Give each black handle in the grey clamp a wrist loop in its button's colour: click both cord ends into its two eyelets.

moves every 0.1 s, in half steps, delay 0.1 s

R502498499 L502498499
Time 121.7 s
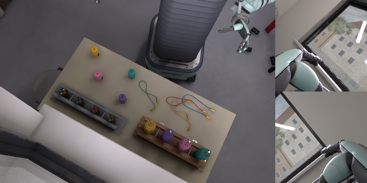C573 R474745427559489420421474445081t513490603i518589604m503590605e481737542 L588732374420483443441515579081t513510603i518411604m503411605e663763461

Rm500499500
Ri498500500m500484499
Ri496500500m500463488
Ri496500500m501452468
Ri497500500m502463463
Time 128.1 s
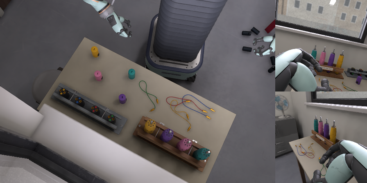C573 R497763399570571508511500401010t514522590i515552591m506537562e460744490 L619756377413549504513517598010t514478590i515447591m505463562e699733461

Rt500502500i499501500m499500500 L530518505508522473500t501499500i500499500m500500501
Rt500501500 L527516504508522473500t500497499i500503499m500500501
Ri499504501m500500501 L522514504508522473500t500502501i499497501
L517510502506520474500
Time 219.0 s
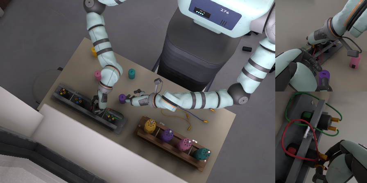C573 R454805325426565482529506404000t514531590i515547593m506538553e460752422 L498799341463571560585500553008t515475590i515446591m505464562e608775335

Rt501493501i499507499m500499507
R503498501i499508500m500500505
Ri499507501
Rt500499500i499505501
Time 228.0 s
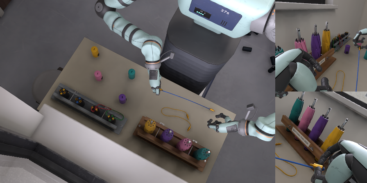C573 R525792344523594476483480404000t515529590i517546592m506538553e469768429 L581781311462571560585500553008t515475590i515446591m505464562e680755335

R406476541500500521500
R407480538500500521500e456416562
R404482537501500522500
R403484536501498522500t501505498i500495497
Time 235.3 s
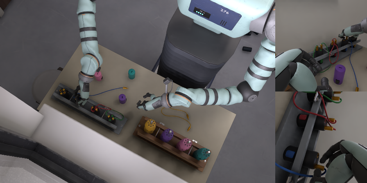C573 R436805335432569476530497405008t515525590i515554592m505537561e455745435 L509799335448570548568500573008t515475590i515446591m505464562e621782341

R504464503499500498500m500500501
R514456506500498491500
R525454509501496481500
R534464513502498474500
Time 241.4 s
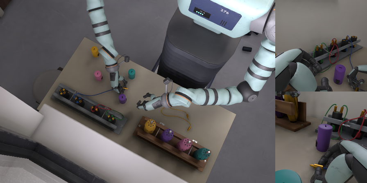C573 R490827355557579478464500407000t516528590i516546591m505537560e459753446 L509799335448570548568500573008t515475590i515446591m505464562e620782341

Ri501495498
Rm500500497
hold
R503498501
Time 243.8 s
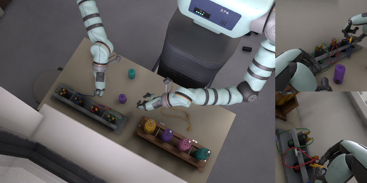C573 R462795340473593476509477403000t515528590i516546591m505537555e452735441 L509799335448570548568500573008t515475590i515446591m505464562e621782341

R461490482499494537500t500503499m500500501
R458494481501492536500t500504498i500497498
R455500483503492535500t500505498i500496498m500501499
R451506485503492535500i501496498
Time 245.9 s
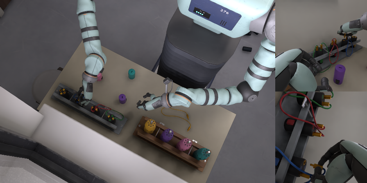C573 R440800332429565472532494405000t516529591i516546592m505537555e454742433 L509799335448570548568500573008t515475590i515446591m505464562e621782341

R504506503501514502500
R503502501500526500500
R504502498500530500500e511524474
R504500498500530500500m500500501
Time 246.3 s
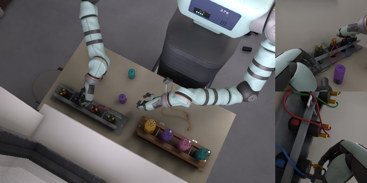C573 R440803332426564480522495403000t515529591i516546592m505537555e456747431 L509799335448570548568500573008t515475590i515446591m505464562e621782341

R502498499500518500500t500504498i501496498
Ri501495497m500501500
Rt501503499i501497498
R504498503
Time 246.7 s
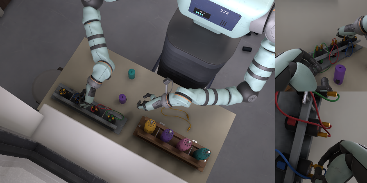C573 R440803332424564491508495400000t515529591i516546592m505537556e457750428 L509799335448570549568500573008t515475590i515446591m505464562e620783341

Ri501496498m500500501
Rt501507497i501493496
R500500500t501510495i501491494m500500499
R501504502500488500500t501512494i502489493
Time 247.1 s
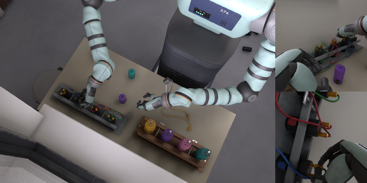C573 R440803333424564490508495400000t515529591i516546591m505537556e457750428 L509799335448570548568500573008t515475590i515446591m505464562e620783341

R502506504500474500500t502514493i502487492m500500498
R501508506500468500500t503515491i500486490m500500498
R500508504500470500500t504517490i502484488
R500508504500482500500t505519488i504482486
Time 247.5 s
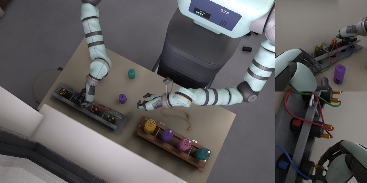C573 R440804333426564478524495403000t513530590i516546592m505537554e456747431 L509799335448570548568500573008t515475590i515446591m505464562e620783341

R499510503i504482485
R499510503
R499508503
R499508503
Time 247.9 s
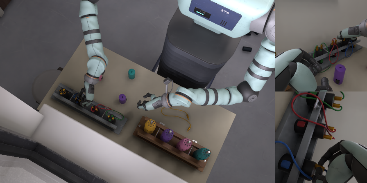C573 R440805333428564473531495405000t514530590i516546592m505537553e455746432 L509799335448570549568500573008t515475590i515446591m505464562e620783340

hold
hold
R499510503508500507500
R500510500514500513500
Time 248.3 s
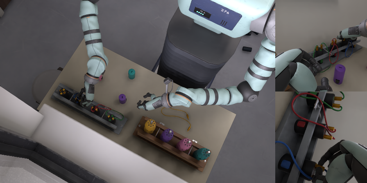C573 R440805333428563472531495405000t514530590i516546592m505537553e456746432 L509799335448570548568500573008t515475590i515446591m505464562e620783340

R502504499510500510500
R503498501t504515492i503485490
Rt501506497i501495497
Rt500499500i500501500
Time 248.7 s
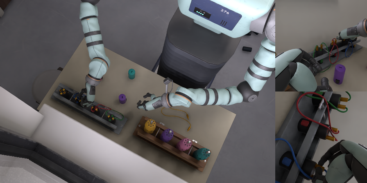C573 R441805333424560477532503405000t514530590i516546592m505537553e455745430 L509799335448570549568500573008t515475590i515446591m505464562e620783340

hold
Rt500497500i500502500
Rt500497500i500503500
Rt500494501i499507500m500500501
Rt500497500m500499505
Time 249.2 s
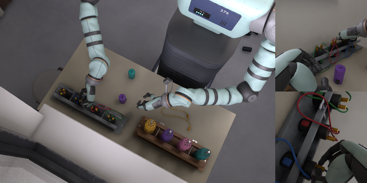C573 R441806333424560477532503405003t514527590i516548592m505537553e455745430 L509799335448570548568500573008t515475590i515446591m505464562e620783340

Rt501499500m500500505
Rm500500505
Rm500500505
hold
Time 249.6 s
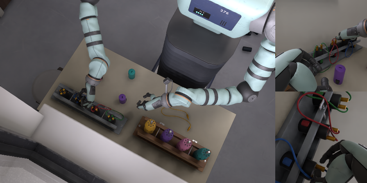C573 R441806333424560477532503405008t514525591i515554592m505537558e455745430 L509799335448570548568500573008t515475590i515446591m505464562e621783341

Rm500500503
hold
hold
R506480499 L537480496501504497500
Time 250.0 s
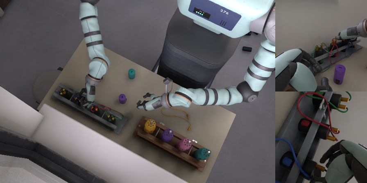C573 R441806333424560477532503405008t515525590i515554592m505537562e455745430 L509799335448570548568500573008t515475590i515446591m505464562e621783341

R511464499 L571466489503508494500
R522454504501502493500e490466498 L586462484504510495500
R535452511502508483500 L588462478504512498500
R550466514505512475500 L589466475502512499500
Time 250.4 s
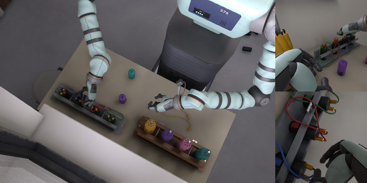C573 R444798333426563478530502405008t515525590i515554592m505537562e454741431 L524793332453571553572497569008t515475590i515446591m505464562e631780335

R562482515505516470500 L587470472502510499500e576470477
R570492513502518470500 L584472471502510499500e575468483
R573500509502520470500 L584474471500512500500e575462487
R574504506502522470500 L586476470501512502500e573462493
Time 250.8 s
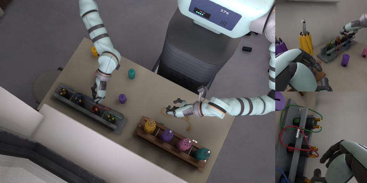C573 R458796336440579488518499402008t515525590i515554592m505537562e453738430 L542787326458571556577496563008t515475590i515446591m505464562e648773330

R575506505503522471500 L585478468501510502500e570462499
R574510503501522472500 L582482468501508502500e565464504
R573510502498522471500 L582484468501508502500e562466510
R573512502499524473500 L583488469498508501500e558470515
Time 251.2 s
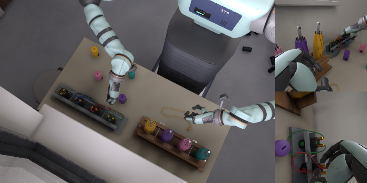C573 R475799337458591498501498400008t515525590i515554592m505537562e456744425 L561783319460570559581497558008t515475590i515446591m505464562e664765330

R572514500498524474500 L582490470498508501500e551474518
R572514498496524475500 L576492473499508503500
R572514498496524475500 L567494478497506504500
R572516500496524475500 L539498488
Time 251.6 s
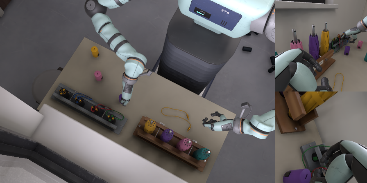C573 R492802337477597502481498402008t515525590i515554592m505537562e461753420 L578781312462570560584500554008t515475590i515446591m505464562e676759335

R572514498496524475500 L512498498
R572514498494526476500
R573516497492526477500e542546480
R573516497490526476500
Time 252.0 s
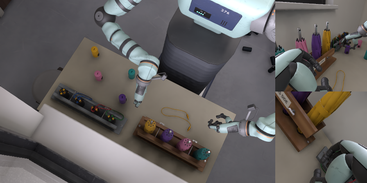C573 R509806336496600501462499407008t515525590i515554592m505537562e469764415 L582781311462570560585500553008t515475590i515446591m505464562e679758337

R572514495490526476500
R573514497490526478500
R573514497489526479500
R572514495486526478500e559542496
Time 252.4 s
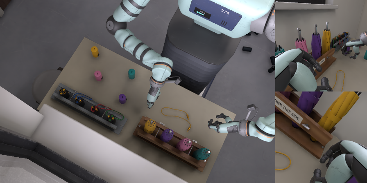C573 R526810335513599493444501417008t515525590i515554592m505537562e481775412 L582781311462570560585500553008t515475590i515446591m505464562e679758336

R572514495484526479500e558536499
R571514496482526480500
R571512496481524481500
R569512497479522482500
